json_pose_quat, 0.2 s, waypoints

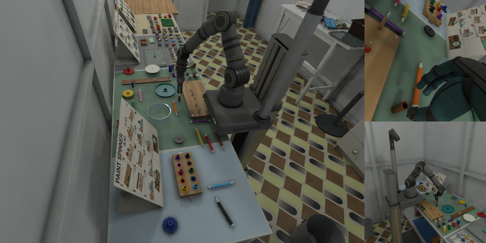R 307 -181 86, 0 0 -100, 37 93 0, 28, tips 12 19 104, 20 60 106, 6 60 105. Base. Camera 519 758 858, -16 -65 -74, -98 19 5
{"arm": {"position": [0.307, -0.181, 0.086], "rotation": [0.000, -0.186, -0.983, -0.002], "gripper": 0.028, "thumb": [0.012, 0.019, 0.104], "index": [0.020, 0.060, 0.106], "middle": [0.006, 0.060, 0.105]}, "base": [0.000, 0.000, 0.000]}

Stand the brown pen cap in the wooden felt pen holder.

{"arm": {"position": [0.312, -0.178, 0.063], "rotation": [0.000, -0.186, -0.983, 0.002], "gripper": 0.027, "thumb": [0.012, 0.020, 0.104], "index": [0.020, 0.059, 0.106]}}
